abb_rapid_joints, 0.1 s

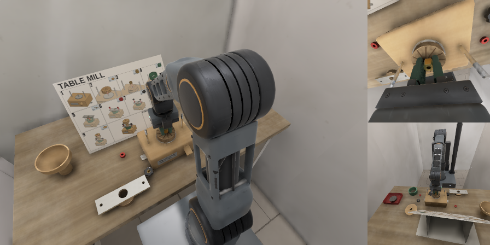R joints 5 8 124 0 48 3, 411 -28 122, 0 0 -100, -13 -99 0, 19. Torso joints 488. Base. Camera 6 128 662, 56 -33 -76, -51 -86 0
MoveAbsJ [4.5,7.6,124.2,-0.1,48.2,3.1], vmax, fine, tool0;
g_MoveTo 19.0;
Set_torso [488.1];
Set_base [0.0,0.0,0.0];

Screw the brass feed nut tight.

MoveAbsJ [4.4,7.5,124.3,-0.5,47.8,32.0], vmax, fine, tool0;
g_MoveTo 0.0;
